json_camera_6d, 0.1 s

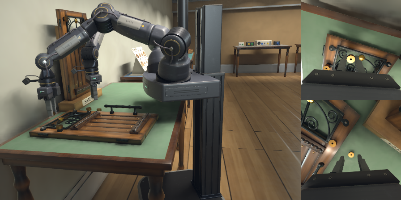R -294 -17 1258, 4 96 26, -44 -22 87, 42. L -432 54 1052, 4 96 26, 3 -26 96, 24. Base. Camera 385, -4 -96 -26
{"right": {"position": [-0.294, -0.017, 1.258], "rotation": [-0.898, 0.154, -0.412, -0.438, -0.218, 0.872], "gripper": 0.042}, "left": {"position": [-0.432, 0.054, 1.052], "rotation": [-0.998, 0.032, 0.045, 0.035, -0.265, 0.964], "gripper": 0.024}, "base": [0.000, 0.000, 0.000]}

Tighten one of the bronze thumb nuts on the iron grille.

{"right": {"position": [-0.293, -0.018, 1.258], "rotation": [-0.898, 0.153, -0.412, -0.437, -0.217, 0.873], "gripper": 0.042}, "left": {"position": [-0.431, 0.053, 1.052], "rotation": [-0.998, 0.031, 0.046, 0.036, -0.263, 0.964], "gripper": 0.018}, "base": [0.016, 0.042, -0.001]}
